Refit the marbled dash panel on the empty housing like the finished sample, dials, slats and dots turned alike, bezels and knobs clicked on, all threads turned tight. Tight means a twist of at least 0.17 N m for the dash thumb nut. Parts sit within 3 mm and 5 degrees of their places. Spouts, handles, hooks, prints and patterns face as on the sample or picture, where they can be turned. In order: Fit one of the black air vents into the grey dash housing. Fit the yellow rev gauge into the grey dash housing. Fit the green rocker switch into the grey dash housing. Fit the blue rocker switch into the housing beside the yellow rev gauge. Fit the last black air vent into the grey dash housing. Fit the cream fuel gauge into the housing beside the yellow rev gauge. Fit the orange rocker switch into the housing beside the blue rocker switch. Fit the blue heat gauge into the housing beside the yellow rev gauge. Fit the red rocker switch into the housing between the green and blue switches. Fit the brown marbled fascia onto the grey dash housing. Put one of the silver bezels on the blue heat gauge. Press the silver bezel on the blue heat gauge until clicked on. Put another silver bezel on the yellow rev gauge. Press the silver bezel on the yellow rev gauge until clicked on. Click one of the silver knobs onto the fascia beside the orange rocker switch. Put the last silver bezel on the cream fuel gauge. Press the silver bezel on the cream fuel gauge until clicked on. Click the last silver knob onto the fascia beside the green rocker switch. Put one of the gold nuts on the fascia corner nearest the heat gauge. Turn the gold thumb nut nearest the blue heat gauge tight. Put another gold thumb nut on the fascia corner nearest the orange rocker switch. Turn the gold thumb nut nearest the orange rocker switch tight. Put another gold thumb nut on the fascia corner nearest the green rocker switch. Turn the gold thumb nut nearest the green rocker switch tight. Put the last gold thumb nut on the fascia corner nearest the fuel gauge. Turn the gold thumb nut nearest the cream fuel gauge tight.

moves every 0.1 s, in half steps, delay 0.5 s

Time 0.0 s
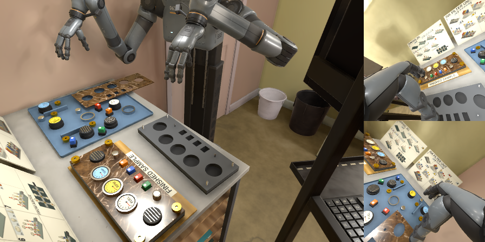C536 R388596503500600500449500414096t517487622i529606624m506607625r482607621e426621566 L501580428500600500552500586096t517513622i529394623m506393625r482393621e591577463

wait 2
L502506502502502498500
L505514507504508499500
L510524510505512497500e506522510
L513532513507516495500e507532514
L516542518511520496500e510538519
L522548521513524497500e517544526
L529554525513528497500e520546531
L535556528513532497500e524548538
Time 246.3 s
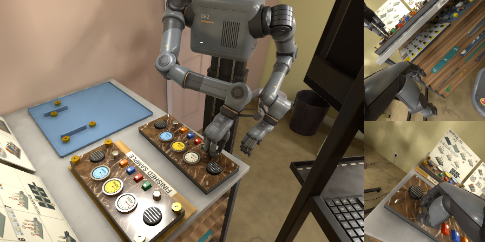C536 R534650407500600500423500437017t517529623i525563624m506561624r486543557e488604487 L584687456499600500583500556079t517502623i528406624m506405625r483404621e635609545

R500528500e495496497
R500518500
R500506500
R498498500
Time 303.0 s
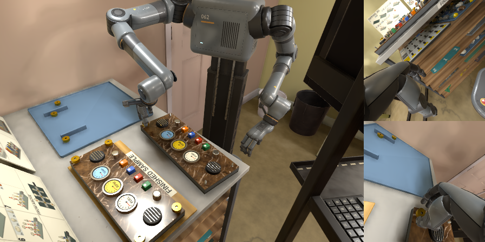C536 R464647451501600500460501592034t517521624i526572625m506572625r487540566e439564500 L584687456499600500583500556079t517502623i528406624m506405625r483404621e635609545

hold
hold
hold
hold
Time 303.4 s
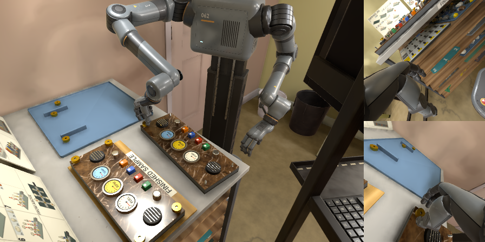C536 R464647451500600500440500580034t517521624i526572625m506572625r487540566e439561500 L584687456499600500583500556079t517502623i528406624m506405625r483404621e635608545

hold
hold
R506514501t500506500i500495500m500494500
R507526504i499490500
R505520503t500506500i499495500m500494500
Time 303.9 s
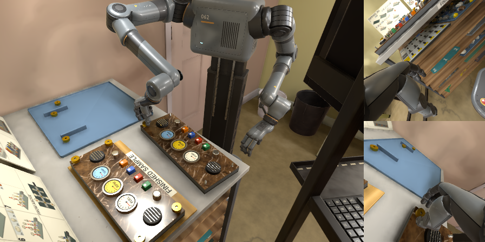C536 R463647451500600500440500580034t517521624i526572625m506572625r487540566e440560499 L584687456499600500583500556079t517502623i528406624m506405625r483404621e635609545

Rt500505500i499494500m500494500
Rt501506499i500496499m500497499
R500502500t502517495i499490497m500493497r500501498
R500502500500508500500t503528489i499485494m500489494r500500497
R500500500500518500500t502521493i499488496m500492496
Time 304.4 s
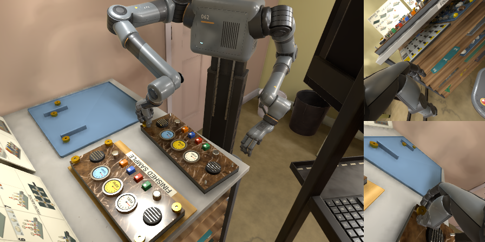C536 R465650451500600500440500580024t517526624i525565625m506567625r487540566e440561498 L584687456499600500583500556079t517502623i528406624m506405625r483404621e635609545

R500500500500538498500t503517495i499490497m500495498r500500497
R500500502500558498500t503518495i499489497r500500497
R500500502500582500500r500500497e497510505
R500500502500600500500t503519494m500494497r500500497
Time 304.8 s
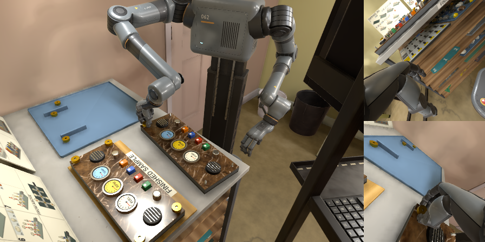C536 R465651451500600500441500580019t516528624i525564625m506562624r487540565e440562498 L584687456499600500583500556079t517502623i528406624m506405625r483404621e635609545

R499500504500608500500t503521493i499488496m500493497
R499500504500608498500t504523492i499487496m500492497r500501497e476504534
R499500504500608498500t504524491
R501500504500608500500i499487496
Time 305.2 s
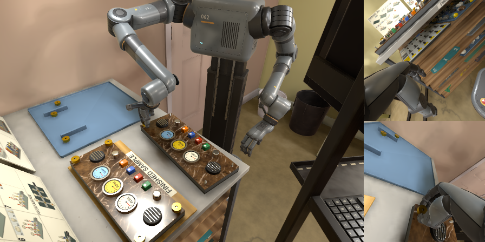C536 R465651451500600499471501596018t516528623i525564625m506562624r487540561e440564498 L584687456499600500583500556079t517502623i528406624m506405625r483404621e635609545

R501500506500608500500r500501499e463492566
R501500506498610498500
R501500504498610500500e465476582
R501500504498608500500
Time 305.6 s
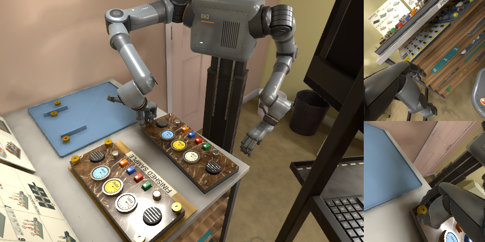C536 R465651451500600499548501588018t516528623i525564625m506562624r487541558e437566503 L584687456499600501583500556079t517502623i528406624m506405625r483404621e635609545

R501500504498608500500e479462577
R503500505498606500500
R503500505498584500500
R505500503498556500500t505523492r500501500
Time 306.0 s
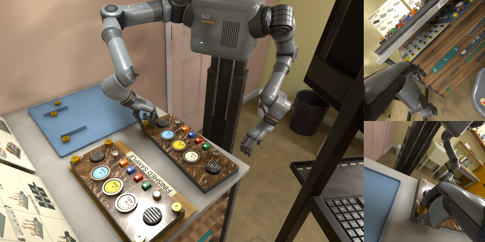C536 R465651451499600500597501525018t515529623i525564625m506562624r487542557e430564517 L584687456499600501583500556079t517502623i528406624m506405625r483404621e635609545

R505500503498528500500
hold
R504498501
Rt505522493m500493497
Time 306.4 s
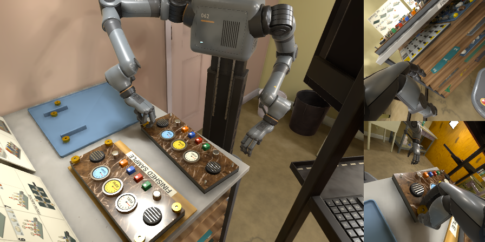C536 R465651451499600501586501449018t515529623i525564625m506562624r487542557e425557532 L584687456499600500583500556079t517502623i528406624m506405625r483404621e635609545

Rt504517495i499490497m500495498
R502500502t501506499i500497499m500498499
R500498502t499500500i500501500m500501500
R500494502t500499500i500501500m500501500
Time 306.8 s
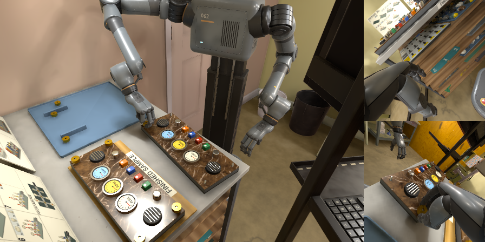C536 R465651452500600500575500434018t516529623i525564625m506562624r486543557e425553537 L584687456500600500583500556079t517502623i528406624m506405625r483404621e635609545

R500488502500498500500t500499500i500501500m500502500e502488500
R500482502500490500500t500498500i500502500m500502500
R500480500502476500500t500495500i501505500m500506500r500499501
R498488500502446502500i501506500m500507500r500499505e499528485
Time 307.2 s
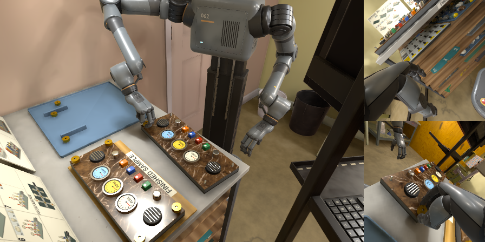C536 R465651452500600500575500434020t516528623i525565625m506563624r486543557e425554537 L584687456500600500583500556079t517502623i528406624m506405625r483404621e635609545

R498496500500416500500t501496500i500504500r500497507
R498500500500400498500r500498507
R500500498500398500500r500499505
R500502498502398500500e524528419
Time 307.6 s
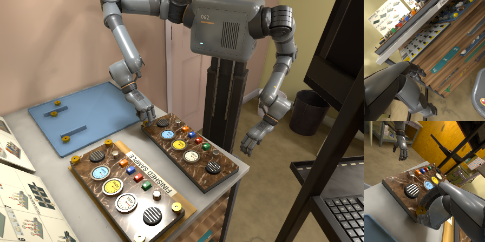C536 R465648452499600500579500438024t516526623i525568625m506565624r486543557e425552537 L584687456499600500583500556079t517502623i528406624m506405625r483404621e635609545

R500500500502400502500
R500500500500398502500r500500501e531514427
R498502498500398502500
R498500498502398502500e535496436
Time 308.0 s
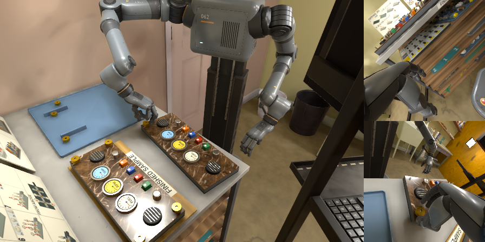C536 R464647452500600499600500495034t517522623i526572625m506572624r487540564e426560530 L584687456500600500583500556079t517502623i528406624m506405625r483404621e635609545

R498500498502398502500e533486444
R498500498499400504500
R500500498499400504500e521492470
R498500498499398504500
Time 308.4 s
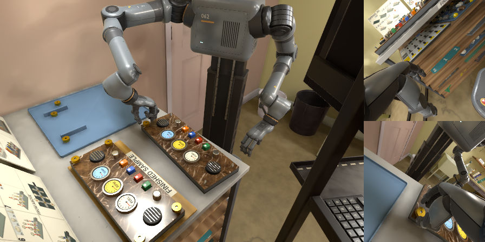C536 R465647452501600499576500565034t517521623i526572625m506572624r487540566e431565514 L584687456499600500583500556079t517502623i528406624m506405625r483404621e635609545

R498500498500400502500
R500500500500418502500e503484495
R500500500500442502500
R500500500500468502500
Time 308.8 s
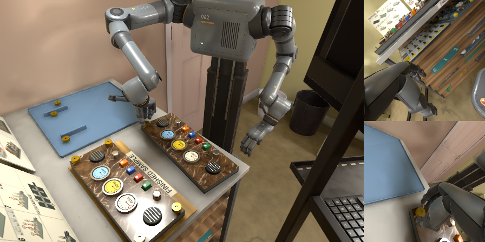C536 R464647452501600499512500599034t517521623i526572625m506572624r487540567e437564503 L584687456499600500583500556079t517502623i528406624m506405625r483404621e635609545

R500500498498486500500
hold
R500500500500500500500
hold
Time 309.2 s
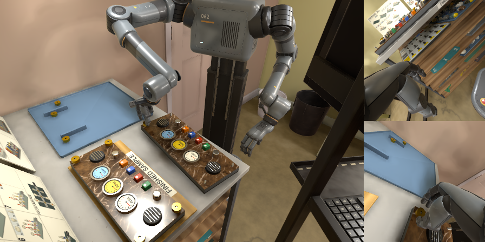C536 R464647451501600500449500586034t517521623i526572625m506572624r487540567e439562499 L584687456499600500583500556079t517502623i528406624m506405625r483404621e635609545

hold
R503514503t500502500i500496499m500498500
R507526504t500508500i499494499m500492500
R505520503t500510500m500490500
Rt500504500i500496500m500495500
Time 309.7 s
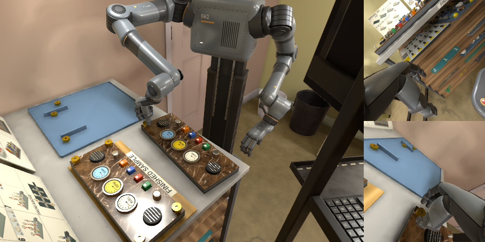C536 R464647451501600500440501580034t517521623i526572625m506572624r487540567e439561500 L584687456499600500583500556079t517502623i528406624m506405625r483404621e635609545

R500502502t500498500i500497500
Rt500500499i500501501
R500502500500508500500t501513497i500497499m500494498r500500499
R500500500500518500500t502523493i499492498m500489496r500500497
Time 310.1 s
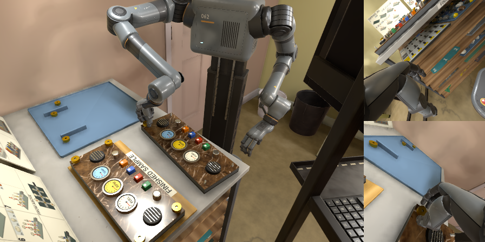C536 R465650452501600500440500580026t517526623i525568624m506567624r487540567e440562499 L584687456499600500583500556079t517502623i528406624m506405625r483404621e635609545

R498500500500538500500t502523493i499490497m500489496
R498500502500558500500t503523493i499490497m500488496r500500497
R497500503500576500500t504525491i499489496m500487494r500500497e497510505
R497500503500588500500t505528490i499487496m500486494r500500497
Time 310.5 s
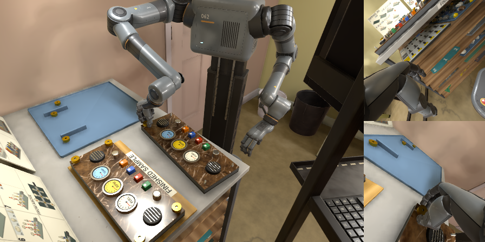C536 R465651452501600500440501580023t517526623i525567625m506565624r487540567e440563499 L584687456499600500583500556079t517502623i528406624m506405625r483404621e635609545

R497500503500594498500t505531488i499487496r500500497e485506521
R499500506500596498500m500486494r500500497
R499500506500594500500
R499500504500594500500r500501498e472494545
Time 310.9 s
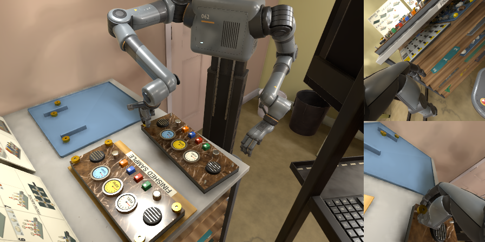C536 R465651452500600499470501595019t516529623i525565624m506563624r487540563e440565499 L584687456499600500583500556079t517502623i528406624m506405625r483404621e635609545

R499500504500596498500
R502500502500592498500t507528489i499489496m500487494r500501499
R502498502500576498500
R502498502500554498500t506526490i499490496r500501499e484490535
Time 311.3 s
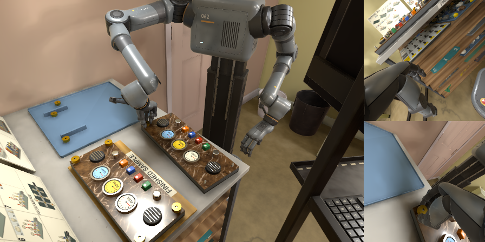C536 R465651452500600499538501593018t515529623i525564624m506562624r487540559e437566503 L584687456499600501583500556079t517502623i528406624m506405625r483404621e635609545

R502498502500530500500i499489497
Rr500501499
Rt506527490
hold
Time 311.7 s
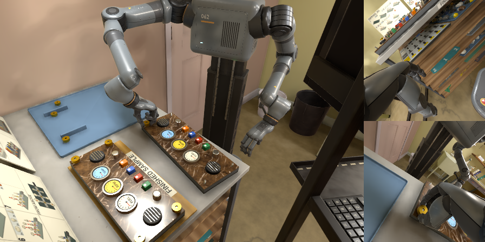C536 R465651452499600499587501549018t515529623i525565624m506562624r487541558e431566513 L584687456499600500583500556079t517502623i528406624m506405625r483404621e635609545

hold
hold
Rt503513496i499494498m500493497
Rt499500500i500499500m500499500
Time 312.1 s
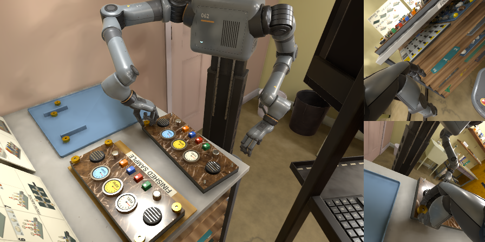C536 R465651452499600500595501532018t516529623i525565624m506563624r486542557e429564518 L584687456499600500583500556079t517502623i528406624m506405625r483404621e635608545

Rt500499500i500501500m500501500
Rt500499500i500502500m500501500
R498500500t501499500i500502500m500502500
Rt501498500i500503500m500502500
Rt501494500i501507500m500508499r500499504
Rt501495500m500508499r500498506
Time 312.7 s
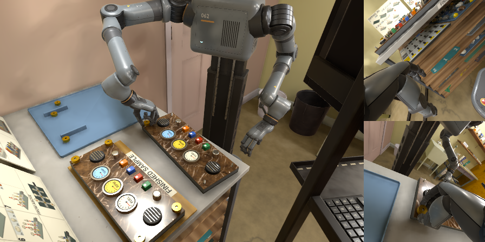C536 R466651452500600500595501532021t515527623i525566624m506564625r486543556e429564518 L584687456499600500583500556079t517502623i528406624m506405625r483404621e635608545

Ri500503500m500505500r500498507
Ri500499500r500499505
R500498500r500500504
R500492500m500499500
R502484500500494500500r500500502
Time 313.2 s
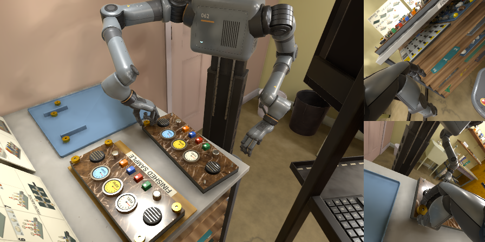C536 R465651452499600500595501532028t516525623i526570625m506568625r487542557e429564518 L584687456499600500583500556079t517502623i528406624m506405625r483404621e635608545

R500480500500486500500
R500484500500460500500
R500492500500426500500e521502451
R500500498500402500500e530504437
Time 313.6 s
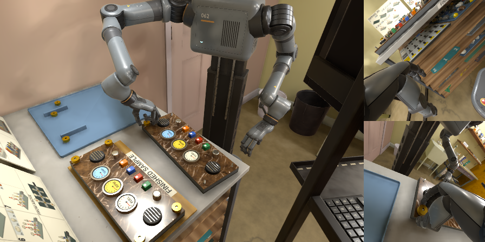C536 R465651452499600500595501532035t517521623i526573624m506573625r487540565e429564518 L584687456499600500583500556079t517502623i528406624m506405625r483404621e635608545

R501500496500394502500
R501498496500394502500
R500500500502394502500e528498459
R500500500502404502500
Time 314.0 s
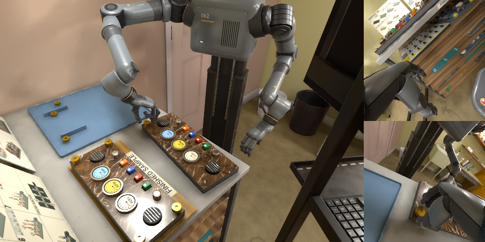C536 R465647453500600499589501545035t517521623i526572624m506572624r487540567e430563517 L584687456500600500583500556079t517502623i528406624m506405625r483404621e635608545

R500500500500426502500
R502502500500452500500
R500500500500478500500
R500500500500492500500
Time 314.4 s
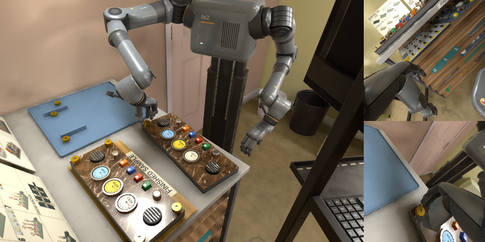C536 R465647452501600499535501594035t517521623i526572624m506572624r487540567e436565505 L584687456500600501583500556079t517502623i528406624m506405625r483404621e635609545

hold
hold
hold
R502514502t500504500i500496500m500495500
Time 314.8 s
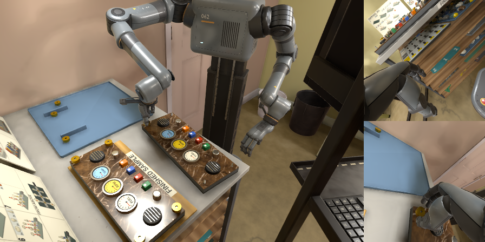C536 R465647452501600499480501598035t517521623i526572624m506572624r487540567e439564501 L584687456499600500583500556079t517502623i528406624m506405625r483404621e635609545

R503526507e503506497
R503520505i500496500m500495500
R502506500t500503500i500496500m500495500
Rt500503500i500496500m500495500
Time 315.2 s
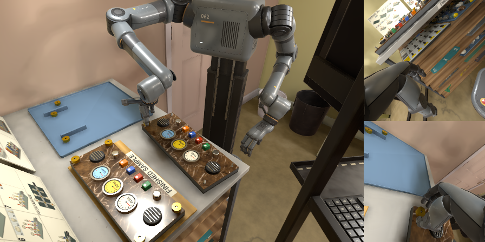C536 R465647452501600499476501597035t517521623i526572624m506572624r487540567e439564501 L584687456499600500583500556079t517502623i528406624m506405625r483404621e635609545

R500500502500502500500i500496500m500495500
R500500502500508500500t500499500i500501500m500498500
R500500500500518500500t501513497i500494498m500494497r500500499
R500502500500538500500t503528490i499487495m500488494r500500497
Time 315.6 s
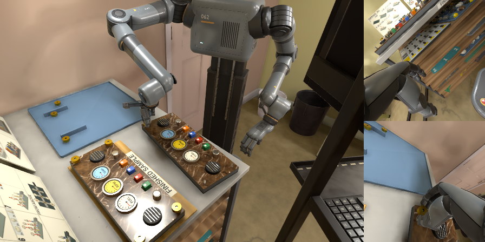C536 R465651453501600499476501597026t517525623i525568624m506567625r487540567e439565500 L584687456499600500583500556079t517502623i528406624m506405625r483404621e635609545

R500502500500556500500t505538483i498481493m500484491
R500500502500570500500t506536484m500485492r500500497
R499500504500576500500i498481494m500484493r500500497e485504521
R499500504500580498500r500500497
